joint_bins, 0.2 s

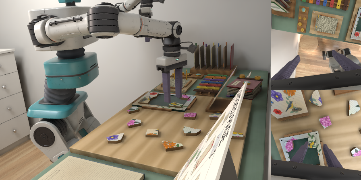R joints 97 33 -104 89 -84 79 93, 504 -160 870, 0 0 -100, -62 -79 0, 58. L joints 110 69 -83 114 -72 111 -132, 370 328 1054, 0 0 -100, 0 -100 0, 128. Torso joints 330. Base. Camera 518 -1116 1203, -16 94 -30, 99 15 -7

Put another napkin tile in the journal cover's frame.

130 132 122 112 134 125 180 116 128 128 128 128 128 128 128 255 128 128 128 128
